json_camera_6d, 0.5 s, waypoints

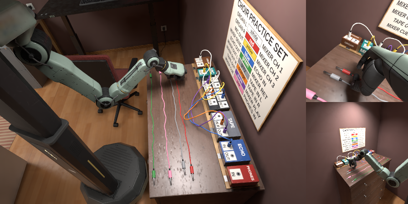R 141 -150 1114, 12 42 90, 99 -12 -8, 9, tips 23 36 128, 24 76 130, 8 52 89, -13 48 80. Base. Camera 797, -12 -64 -76
{"arm": {"position": [0.141, -0.150, 1.114], "rotation": [-0.077, -0.900, 0.430, 0.989, -0.123, -0.080], "gripper": 0.009, "thumb": [0.023, 0.036, 0.128], "index": [0.024, 0.076, 0.130], "middle": [0.008, 0.052, 0.089], "ring": [-0.013, 0.048, 0.080]}, "base": [0.000, 0.000, 0.000]}

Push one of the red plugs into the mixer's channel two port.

{"arm": {"position": [0.144, -0.152, 1.148], "rotation": [-0.076, -0.900, 0.430, 0.989, -0.122, -0.080], "gripper": 0.002, "thumb": [0.023, 0.040, 0.127], "index": [0.024, 0.072, 0.129], "middle": [0.008, 0.052, 0.088], "ring": [-0.013, 0.048, 0.079]}, "base": [0.000, 0.000, 0.000]}
